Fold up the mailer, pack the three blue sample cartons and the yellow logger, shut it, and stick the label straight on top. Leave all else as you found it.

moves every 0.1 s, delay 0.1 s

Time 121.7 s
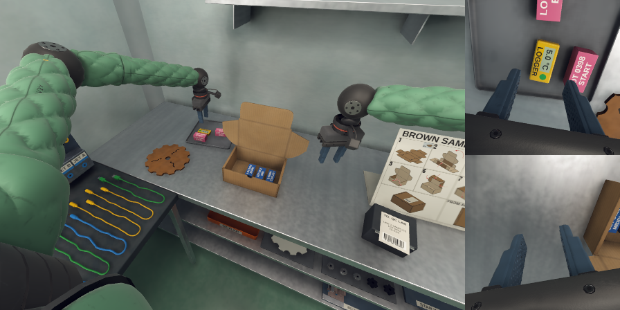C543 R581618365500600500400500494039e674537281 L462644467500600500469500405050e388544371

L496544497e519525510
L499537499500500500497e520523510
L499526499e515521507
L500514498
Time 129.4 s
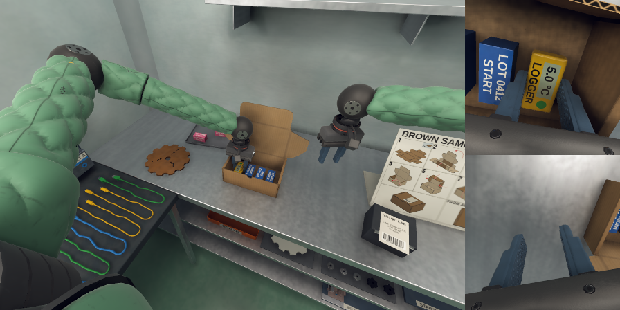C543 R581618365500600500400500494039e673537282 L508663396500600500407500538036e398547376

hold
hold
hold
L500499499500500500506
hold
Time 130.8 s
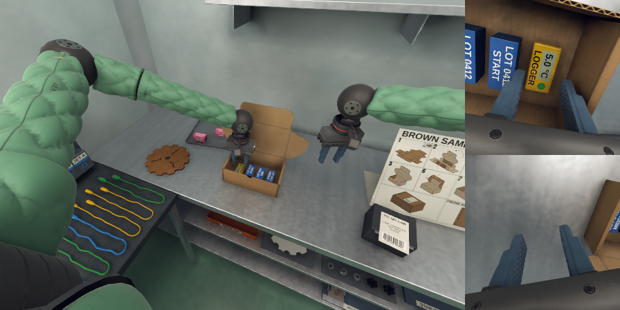C543 R581618365500600500400500494039e673537282 L508651396500600500407500538042e395542374

R499498502500497500500 L494458500500508499500
R497496505501493501500 L490468504501513498496
R494494510502487502500 L486477506501516498500
R492492513503483502494e494502510 L485481505501518498500
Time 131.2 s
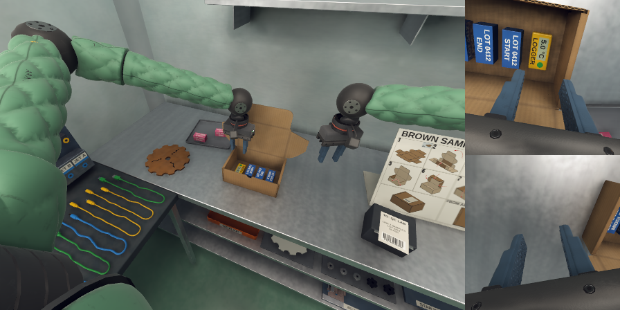C543 R581618366499600500401500490039e673537283 L506634397502600501411501547040e389534371

R491491515504481502500e492500512 L486482505501519498500
R491490516504480502500 L485481505501520497497
R491490515503479502500 L485481505501520497500
R492491514503480502500 L485482505502519498500e486499492
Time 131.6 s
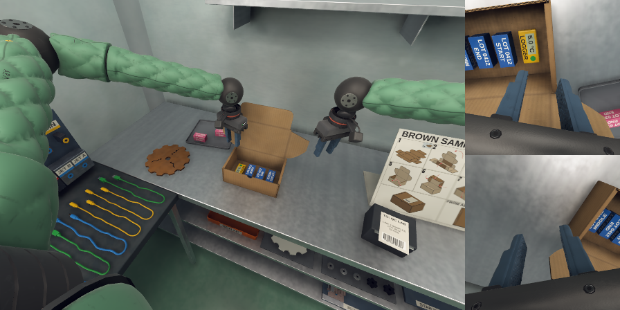C543 R577615372496600504407498464039e671537285 L500626399506600501427503569035e380533366

R492491515504480503494 L486482505502519498500e489498493
R493491515504480503500 L486482505501519498496
R493492515504480502500 L486482505501519498500
R493494515503480502500 L487482506501519498500
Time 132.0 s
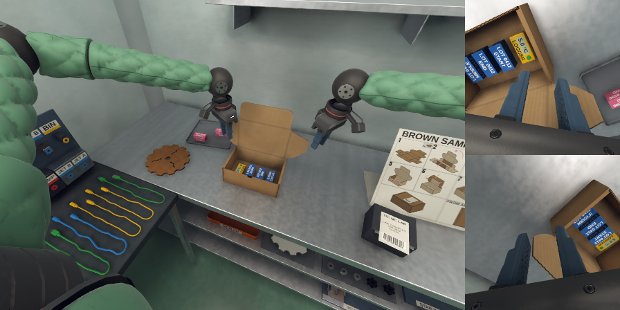C543 R574612379491599507421497439030e669538288 L494619402510600501449504586031e373532361

R493497514503480502500e492507512 L490484507501519497500
R494500514503480503500e493509512 L492487508501519497500e497503498
R494502513504480503500e493512511 L495489509502519498500e501501501
R495503513504481503500 L498490511502520498500e503501503
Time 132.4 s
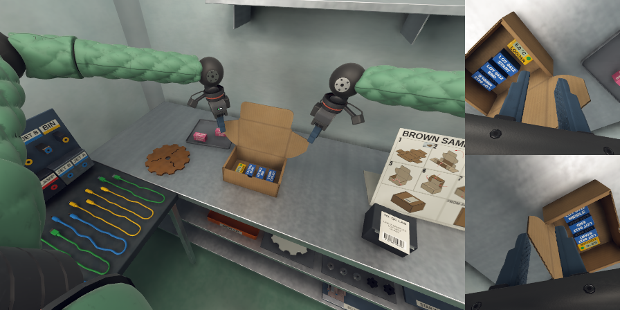C543 R571610385486599508442498419030e667540291 L490613405514599499474504597031e367533358

R497503510503485502500 L501494512501519498500e507504506
R498501507502490501500 L503496515501519497500
R499501502501495500500 L506499516501519497500
L507500516502519498500
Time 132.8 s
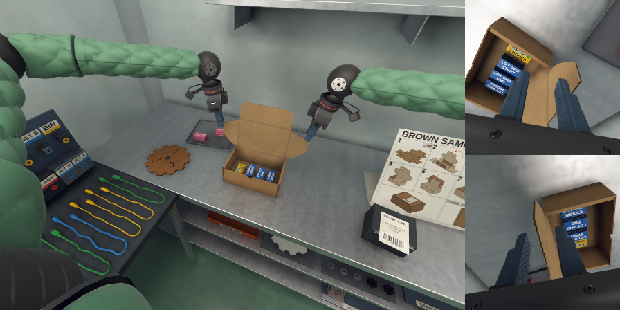C543 R569612390481598508461500408030e666543294 L489611411517599497502503600031e367534358

L509499517502519498500
L509500515501518498500
L507500512501514498500e516505511
L504500508501510498500e514502509
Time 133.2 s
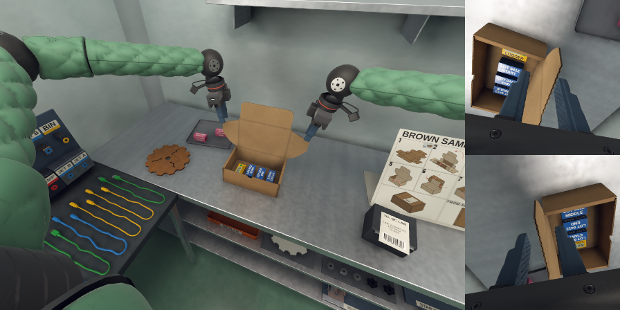C543 R569612390481598508463500407030e666543294 L492612418519598494529501596031e372536361

L502499503501505499500e511502507
L501498500
hold
hold
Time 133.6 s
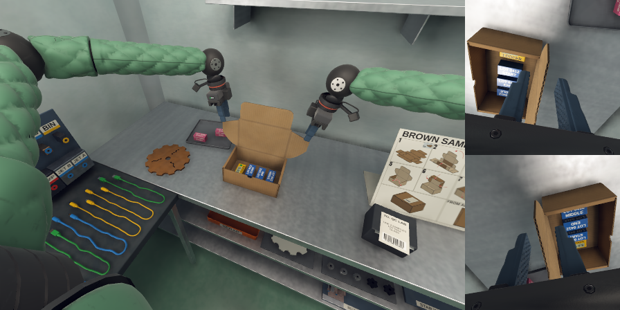C543 R569612390481598508462500407030e666543294 L493612420520598493538499593031e373536362

hold
hold
L501498498
L502498498
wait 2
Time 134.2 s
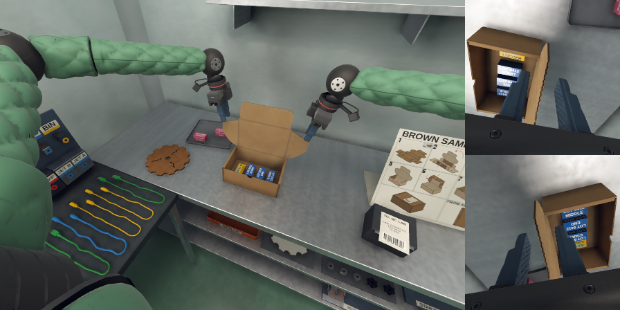C543 R569612390481598508462500407030e666543294 L494612420520598493537499593031e373536362

hold
R499510502500500501494 L503510498499498500494
R497521504500500501486 L505522497499496501486
R497526503 L506526497
R497520502 L505519498500498500500
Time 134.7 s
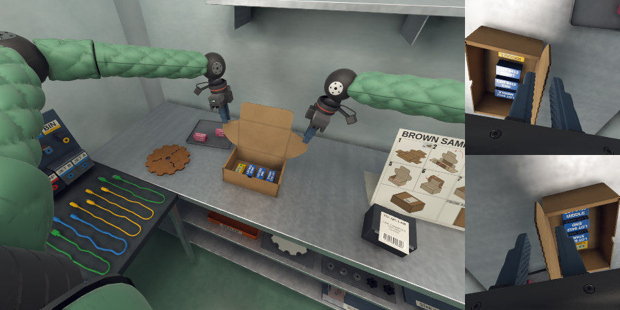C543 R568617392480598508463500407030e665546295 L495617420519598492535501594017e375538364

R498511500 L503511498e511505507
R498504498 L501504498
L501498498
hold
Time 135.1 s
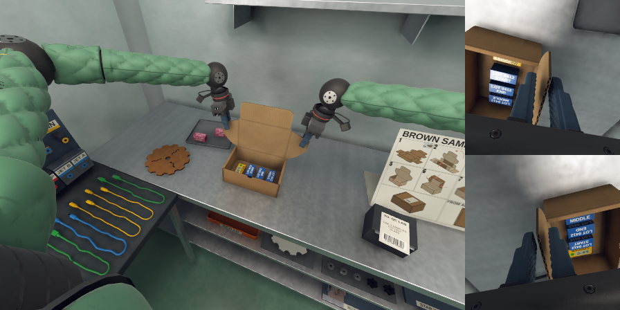C543 R567623392480598508463500407016e664549296 L496623420519598492533501594017e376539364

R501499499500500500484 L501499499500500500484
L501499499
hold
hold
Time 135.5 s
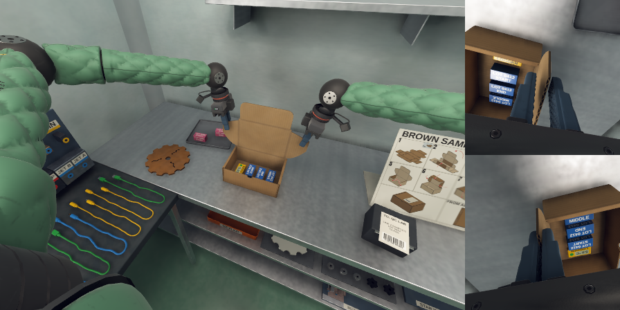C543 R567623392480598507463499407002e664549296 L496623420520598492533501594017e376540365

R500499499500501500500
R500499497500504500500 L500498498500497500500
R499499496500508500500e497498503 L499498496500492500500
R498499494500512500500 L499498493500487500500e502500501
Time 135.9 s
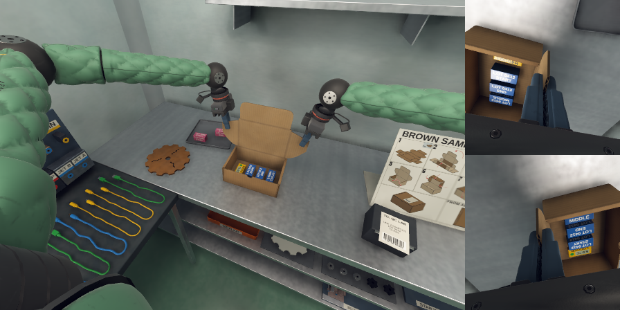C543 R567623392480598508461499408002e664549296 L496623420520598492532501595002e376540365

R497499493500516500500 L498498491500484500500
R496499492500519500500 L499498491500482500500
R496500492500519500500 L500499491500482500500
R496499493500518500500 L501498491500482500500
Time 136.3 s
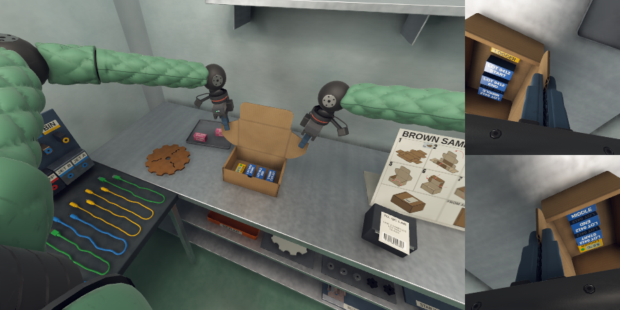C543 R566623390483598512442499418002e665546296 L495623417521598497511501599002e373538363

R495499493500519500500 L501498491500481500500
R495499493499519500500 L502498491500481500500e504496502
R494499493500518500500 L502498491500482500500
R494499494500518500500 L502498491500482500500
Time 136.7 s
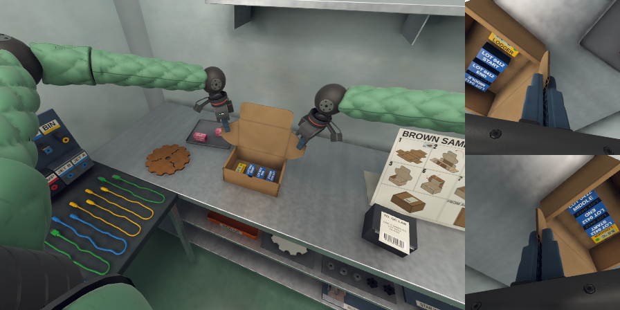C543 R564623387486598516422500437002e665545295 L495623414521598503485500599002e372537361

R493499494500519500500 L502498490500482500500
R493499495500518500500 L503498491500482500500
R493499495500518500500 L504498491500482500500
R493499495500519500500e491499511 L505499491501481500500e509497505
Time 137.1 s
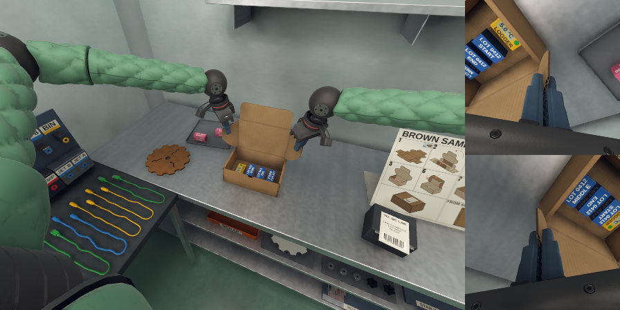C543 R561623385491598520409500459002e663544297 L496623411519598508460500592002e371536361

R493499496501518500500e490498511 L505499491501482500500e510497506
R492500496501518500500 L505499491501482499500e508498505
R492500497501518500500 L505499491501482499500
R492500497502519500500 L505499491502482499500
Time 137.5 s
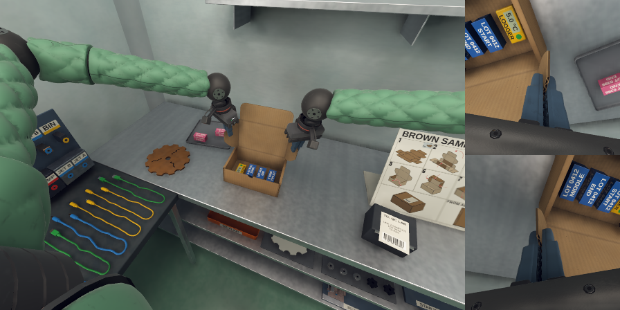C543 R558623384497597522401501484002e661543300 L498623408517597515437499578002e372534362

R492500497502519500500 L506499492502482499500
R492500497503518500500 L506500492502482498500
R491501497503518500500e487502513 L506500491502482498500e511500507
R491501497504518500500 L506500492503482497500e512501507
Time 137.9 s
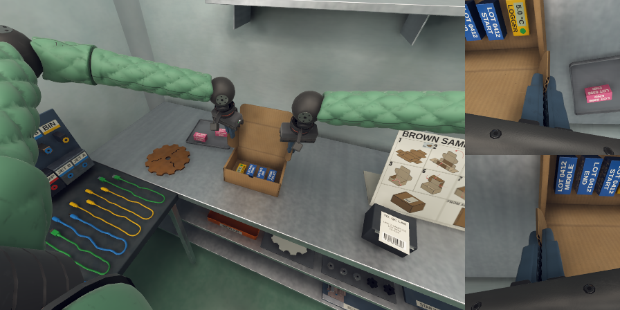C543 R554623383504597526401501511002e657543304 L500623405514597522419499559002e374534363

R491501497505518500500 L506501492504482497500e511502507
R492503496507515499500 L505502490506486496500e506506505
R494505494510510498500 L502504490509490495500e501509502
R495507490513505496500 L499507489512495494500e494512499
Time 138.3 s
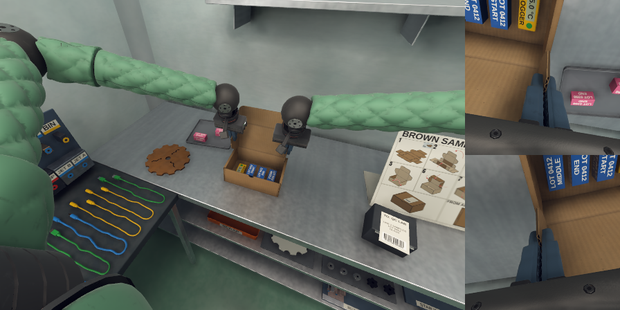C543 R551624383512594531406500535002e653542308 L502625402512594531408500538002e376534364

R496509489515502494500 L497509488514498494500e490516497
R496510489516501494500 L496510488515500494500e490519497
R497511489516500493500 L497511489516500493500e490522497
R497511490516500493500 L497512490515500494500
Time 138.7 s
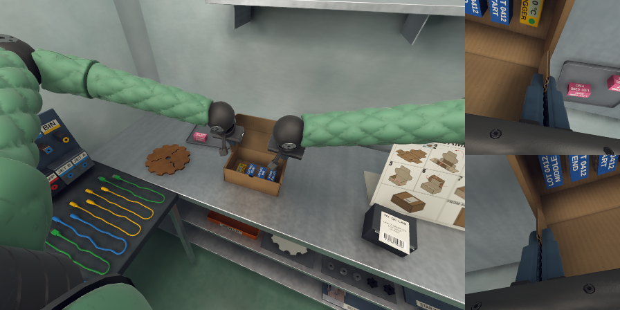C543 R549628379519585549408498540002e651544310 L501628398518585549406501534002e372540362

R497512491516500494500 L497513491515500494500
R498512492516500494500e488516511 L498513491515500494500
R498512493516500493500e485516513 L498514492515500494500
R498513493516501493500e485517514 L498514493516500493500
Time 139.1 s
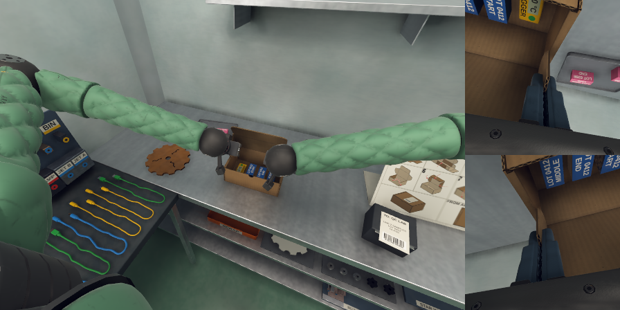C543 R548634376526570567408498539002e648550314 L500633395525569568406501534002e369550361

R498513494516501494500 L498514494515500494500
R499510496512500495500 L499512495512500495500
R500508497510500496500 L499509496509500497500
L500505497505501498500
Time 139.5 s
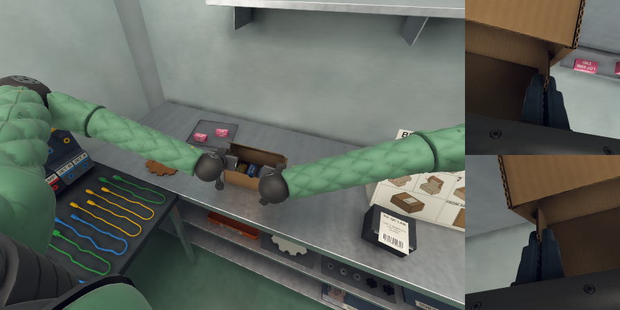C543 R547640374532552580408497539002e642557318 L499639393530551580406503534002e368561360

hold
hold
hold
L500500499499500500517
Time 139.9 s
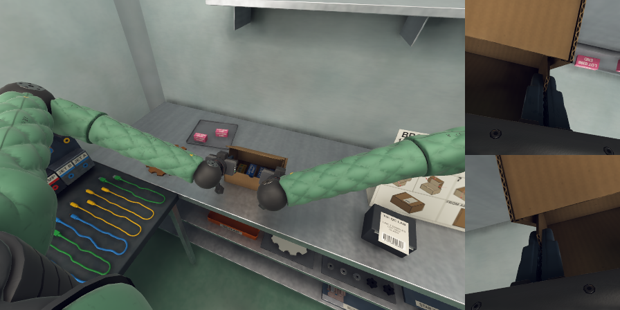C543 R547641374533547582408497538002e641559319 L499640393532546583406503534002e368564360

hold
hold
hold
hold
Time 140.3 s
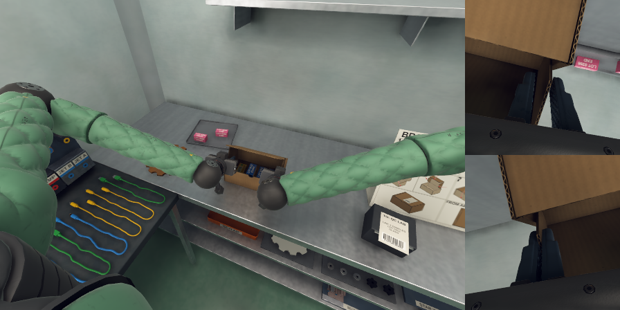C543 R547641374532548582408497538002e641559319 L499641392532547582406503534019e367564360

hold
L500497496
L498494491
L495490485e498496498
L492486477
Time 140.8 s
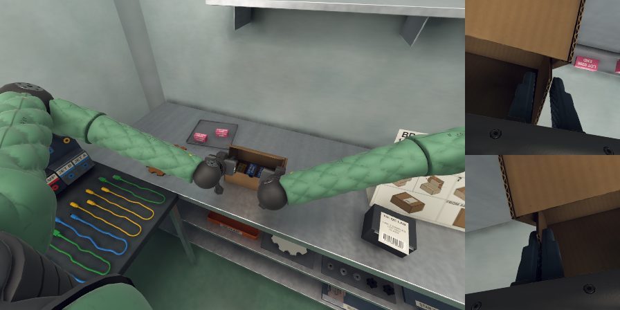C543 R547641374532548582408497538002e641559319 L498640391532547582406503534019e367564359

L492484476
L493483479
L489486490498500502500
L480491502492500504500e479482484
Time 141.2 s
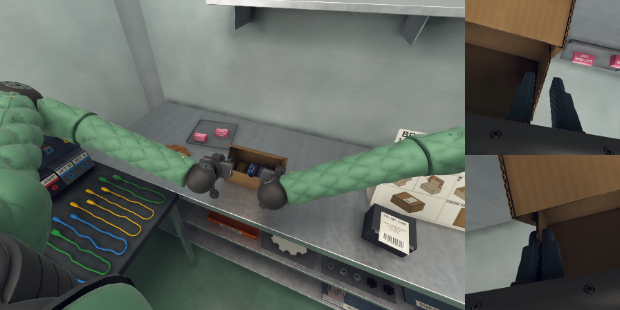C543 R547640374532548582408497538002e641558319 L495634383532547582406503534019e363562356

Re497499502 L470494512487500505495e468477475
Re497499502 L464494517484500506500e465476468
R500498498 L465494521482499507490e472478473
L474496524481498507500e488479487
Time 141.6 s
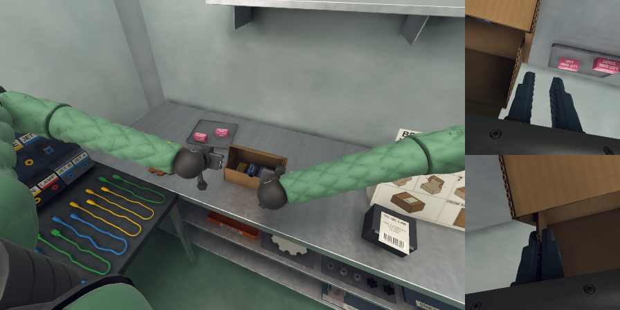C543 R547640374533548582408497538002e641557320 L484632386528561574406502534015e351554346

L488497528482495505500e507479505
L500499532483491504500e522482520
L508500533483490504492e531483528
L511499533483489504500e537484531
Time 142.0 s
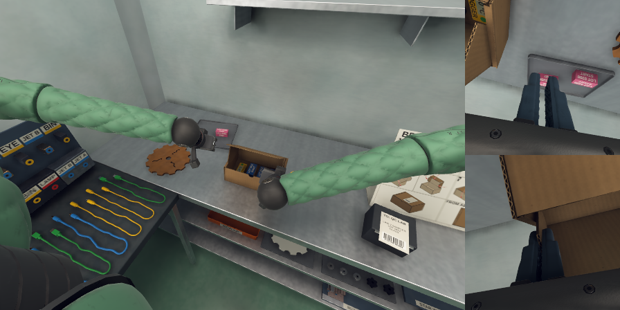C543 R547640374533548581408498539002e641557320 L478631399519580557404503527008e351545345

L511498533483489504500e538484530
L511499532484489504500e539488529
L514499529485488503500
L519500525486487502500
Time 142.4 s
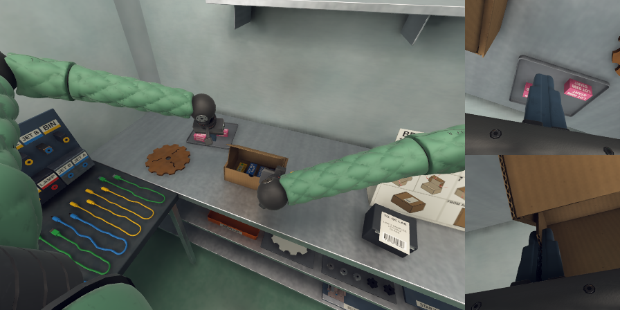C543 R547640374533548582408497539002e641557319 L481631412507592538401503511000e363539356

L524503519488486501500
L528505513491485500500
L534508506493483499500e547503526
L538509500495482499500
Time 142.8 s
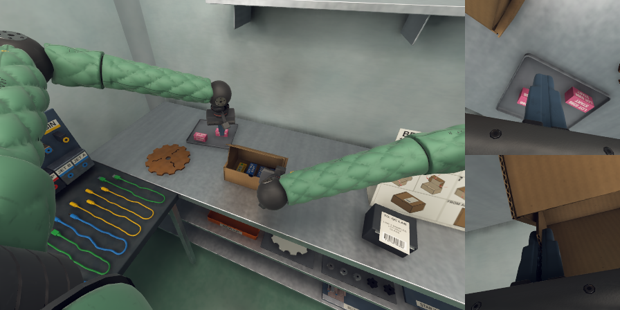C543 R547640373533548582408497539002e641557319 L490633421500598521400502491000e379538366

L542510496496481499500
L544512495497480498500
L544511495498480498500e547513519
L544511494498481497500e547511517
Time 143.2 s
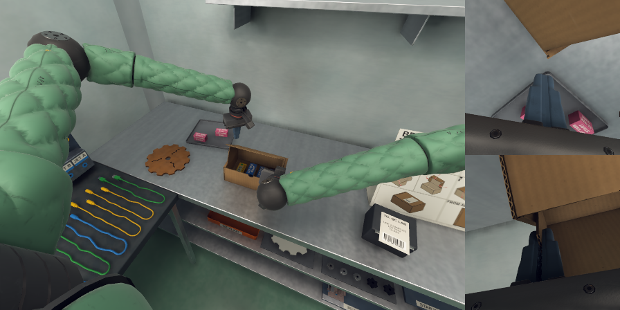C543 R547640373533548582408498539002e640557319 L507638421497599514407502464000e396540374

L545511493497481497500e546512515
L543512493497480498500e544515513
L539513492497480498500e541517511
L533514490498481498500
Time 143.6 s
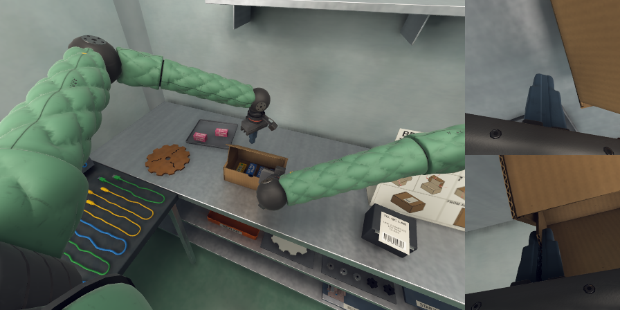C543 R546640373533548582408498539002e640557319 L525643419496600509420503439000e413543380

L526516486498480498500
L519517484497480498500
L515518481497481497500
L512520481497481497500e515519503
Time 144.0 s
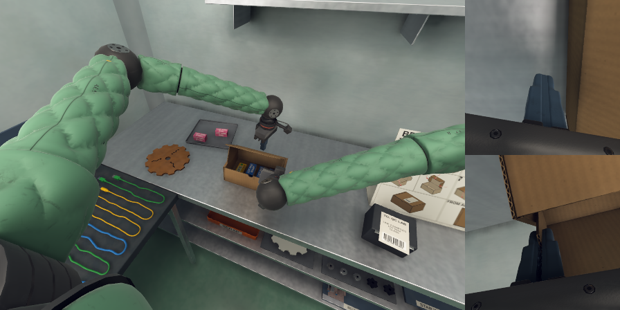C543 R546640373533548581408497539002e640557319 L536650414497600504441502420000e423549382

R500499499501500500517 L510517483498483498500e513515502
L508511487498487499500
R499498496 L505507491499493499500
R498493492
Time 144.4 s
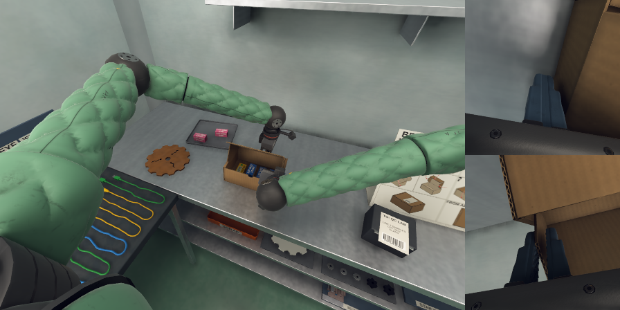C543 R546641373533547582408497539019e639558320 L540658408499600500461500408000e426553383

R495490485 L500502498
R492487478e497498502 L500503498
R490484476e496497503 L500504498
R492483479e498495502 L500505499501500500500
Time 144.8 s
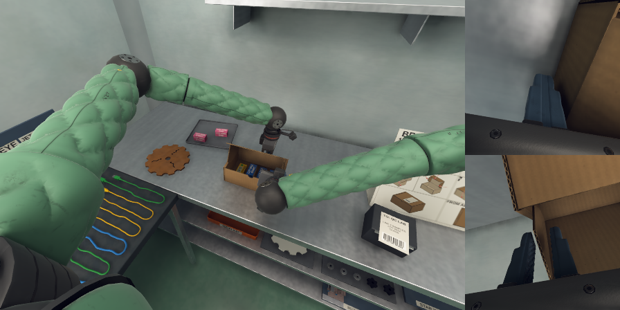C543 R544637368533547582408497539019e639557320 L541658407500600499463499407000e426554383

R493486486497500501500 L500504499
R491491491493500503500 L499504499
R489494494488500505500
R487495493485499506500e506498496
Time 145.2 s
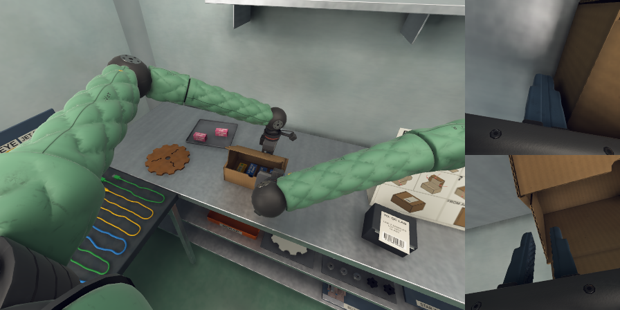C543 R541632362532551580408497539019e638555321 L541659407499600499464499407000e427555383

R485494492483499506497
R484493492483499507500
R484494492483499507500e504500497 Le504506501
R484492492483499507500e503498498 Le504505501
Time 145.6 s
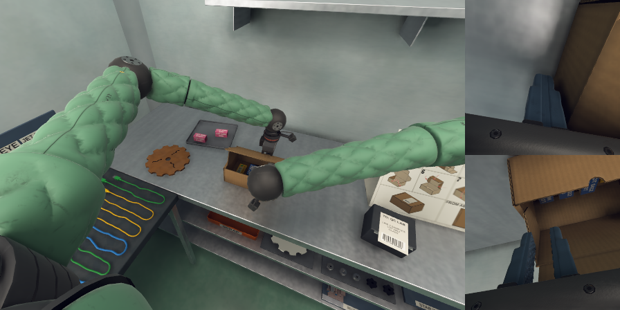C543 R535631359526571566408498538016e640555320 L541661407499600499464499407000e427556383

R483492491482499507495e502499499 Le504505501
R484493491482500507500e502502499 Le504505501
R485493492483500507500
R486493492483499507500
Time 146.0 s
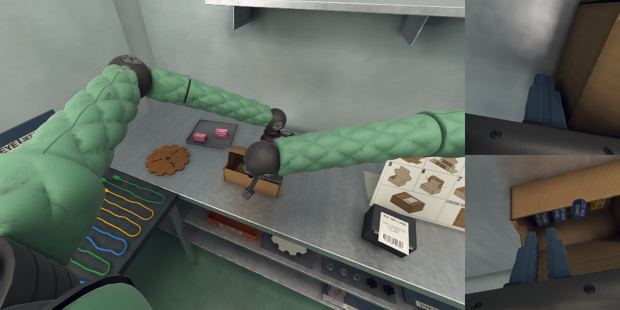C543 R528628356518587546407499538011e640553320 L541660407499600499464499407000e427555383

R488495494483499507500
R490497496482499507500
R492498499483499507489
R493499501483499507500e501511499
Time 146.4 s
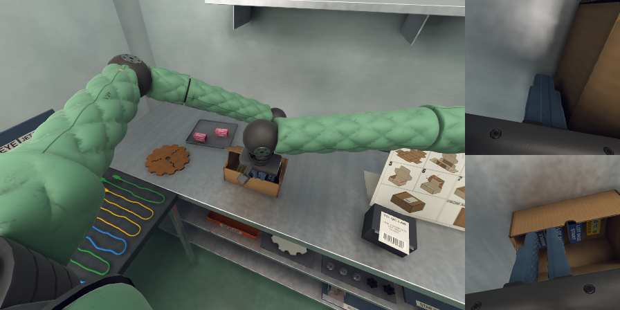C543 R523626354509597523407500537011e640556319 L541660407499600499464499407000e427554383

R495500502486499506500e501511499
R497499502490500504500
R499499500494500502500
R499499499497500501500
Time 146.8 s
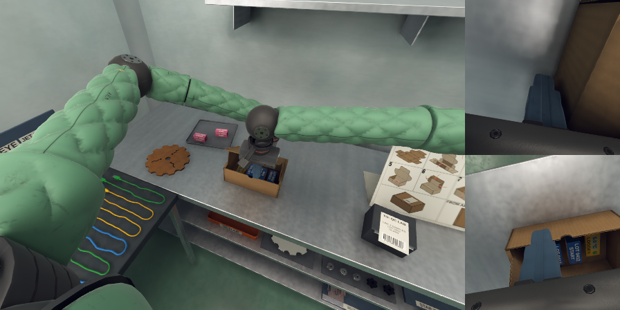C543 R520627355500600503407499536000e640559319 L541660407499600499464499407000e427554383

hold
hold
hold
R500507499500501500500 L501499498501501499500
R499516498500502499500 L501498496501502499500
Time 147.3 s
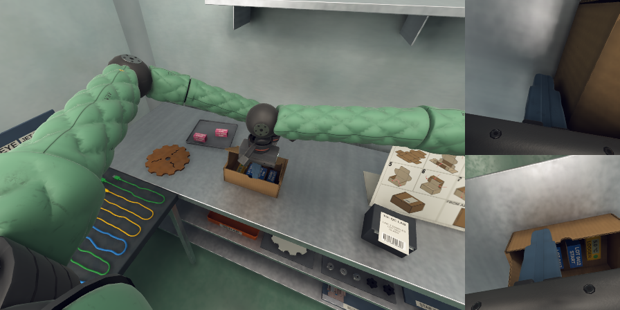C543 R520627355500600500407500536000e640560319 L540660407499600499464499407000e427554383

R499522497 L501496496
R499524497 L500494498
R500525497 L500493499501501500500
R500525497 L500494499
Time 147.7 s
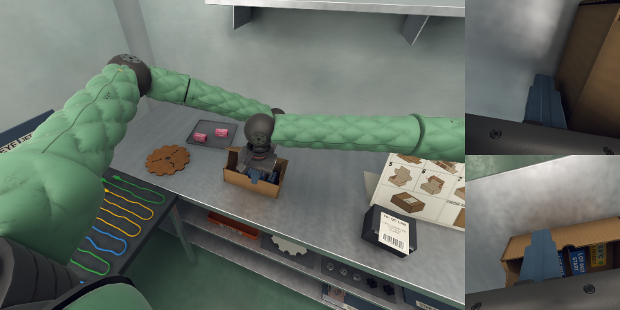C543 R519635354501600500407501538000e639565319 L541659406500600499462499407000e427554383

R502521500e500513499 L501496499
R503518504e500511499
R504514507499501501500e501510498 L500498497
R504512507
